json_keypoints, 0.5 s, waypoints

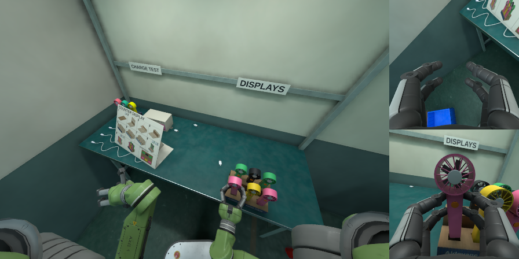R 358 -194 143, 93 -37 4, -37 -91 17, 23, tips 19 -18 146, 18 21 145, -18 21 146, -18 -18 146. L 321 339 211, 28 77 -58, 59 -61 -53, 45, tips 18 30 147, 18 -31 147, -18 -31 147, -18 31 147. Base. Camera 112 -2 771, 71 -1 -70, -2 -100 0
{"right": {"points": [246.2, -149.6, 138.1, 365.6, -174.5, 139.4, 349.6, -213.7, 146.9], "thumb": [18.6, -17.8, 145.6], "index": [18.4, 21.1, 145.5], "middle": [-18.4, 20.6, 145.6], "ring": [-18.4, -18.4, 145.6]}, "left": {"points": [287.3, 246.6, 279.7, 339.8, 319.1, 193.4, 301.7, 358.6, 227.8], "thumb": [18.4, 30.2, 146.8], "index": [18.4, -30.6, 146.7], "middle": [-18.4, -31.0, 146.8], "ring": [-18.4, 30.5, 146.5]}, "base": [0.0, 0.0, 0.000]}

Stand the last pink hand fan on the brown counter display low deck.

{"right": {"points": [244.4, -145.9, 134.0, 361.0, -177.6, 136.5, 350.5, -203.4, 141.3], "thumb": [18.5, 13.2, 129.5], "index": [19.4, -23.8, 118.5], "middle": [-17.4, -24.3, 117.6], "ring": [-17.4, 24.7, 118.6]}, "left": {"points": [287.3, 246.6, 279.7, 339.7, 319.1, 193.4, 301.6, 358.6, 227.8], "thumb": [18.4, 30.3, 146.9], "index": [18.4, -30.4, 147.0], "middle": [-18.4, -31.4, 147.2], "ring": [-18.4, 30.4, 146.6]}}
